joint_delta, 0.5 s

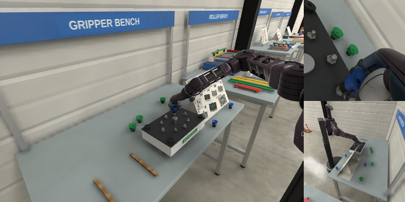R joints 81 99 -108 104 -134 33 -126, 381 -521 141, 4 -8 -100, 92 -38 7, 12, tips 11 26 104, 20 52 106, 5 49 104, -9 36 47, -19 35 42. Torso joints 744. Base. Camera 556 276 635, -5 -88 -47, -100 7 -3

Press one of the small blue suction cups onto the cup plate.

R495493487492481487521488t502512497i498489496m500498499r500500500l500500500 B500500500
